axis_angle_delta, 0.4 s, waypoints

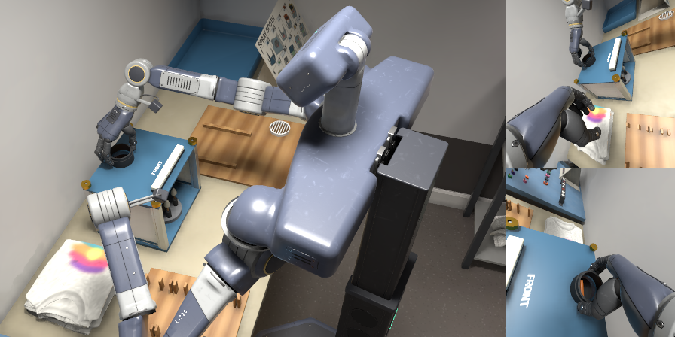R 643 -28 1020, -1 0 -100, 31 95 -1, 60, tips 16 11 124, 24 85 125, 6 86 125, -10 43 56, -22 42 51. L 434 209 1084, 0 0 -100, -78 63 0, 34, tips 15 -22 124, 21 -71 125, 4 -71 125, -12 -72 121, -27 -73 109. Base. Camera -188 720 2055, 34 -61 -72, -87 -48 0

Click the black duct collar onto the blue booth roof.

right position: 0.0 0.0 0.0; rotation: -0.89 0.42 0.17 0.2; gripper: 6.8; thumb: 0.0 -0.4 0.0; index: 0.0 0.5 0.0; middle: 0.0 0.4 0.0; ring: 0.0 0.0 0.0; little: 0.1 -0.1 0.1
left position: 0.0 0.0 0.0; rotation: 0.09 0.01 -1.00 0.6; gripper: 3.4; thumb: 0.0 -0.1 0.0; index: 0.0 0.0 0.0; middle: 0.1 0.0 0.0; ring: 0.0 0.1 0.0; little: 0.0 0.0 0.0
base: 0.0 0.0 0.0
